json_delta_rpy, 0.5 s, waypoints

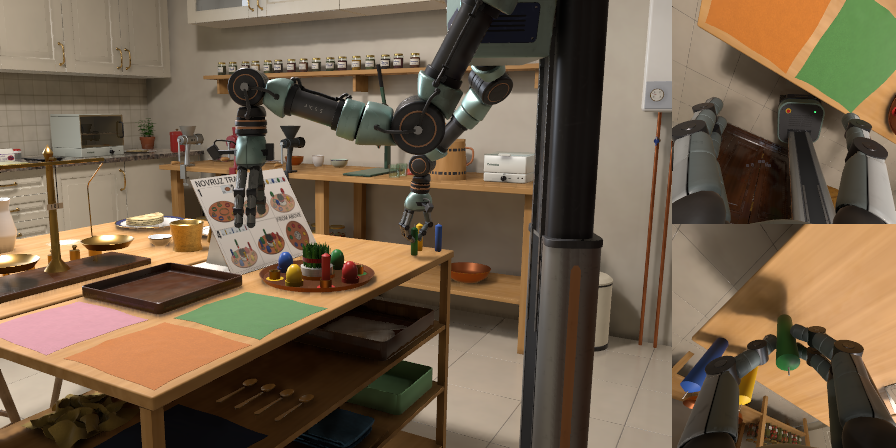R 175 -632 826, 7 -13 -99, 88 47 0, 13, tips 0 -15 145, 12 15 146, -12 15 146. L 511 175 1028, 0 0 -100, 0 -100 0, 126, tips 0 75 145, 12 -74 147, -12 -74 147. Base. Camera 246 1375 1226, 9 -98 -18, -100 -9 0

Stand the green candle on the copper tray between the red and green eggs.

{"right": {"position": {"x": 19.8, "y": 28.6, "z": 55.6}, "rotation": {"roll": 0.4, "pitch": -0.1, "yaw": 0.2}, "grip": 0.00, "thumb": {"thumb_x": 0.0, "thumb_y": 10.7, "thumb_z": -4.0}, "index": {"index_x": 0.0, "index_y": -7.2, "index_z": -2.3}, "middle": {"middle_x": 0.0, "middle_y": -9.0, "middle_z": -3.0}}, "left": {"position": {"x": -0.5, "y": 0.9, "z": 0.1}, "rotation": {"roll": -0.1, "pitch": -0.1, "yaw": 0.0}}, "base": {"forward": 0.1, "left": 0.0, "turn_left": 0.0}}
